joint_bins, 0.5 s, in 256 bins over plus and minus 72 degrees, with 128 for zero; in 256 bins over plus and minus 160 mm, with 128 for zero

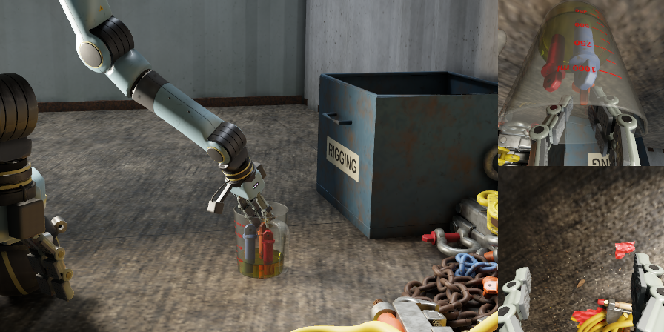R joints 53 0 65 0 -91 0, 629 -241 264, 0 0 -100, 0 100 0, 104. L joints 32 21 50 -12 -49 81, 459 567 111, 11 51 -85, -96 26 4, 20. Torso joints 20. Camera 1223 -689 614, -52 82 -25, 84 54 0

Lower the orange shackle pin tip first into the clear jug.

128 128 128 128 128 128 255 119 132 151 135 113 125 40 128
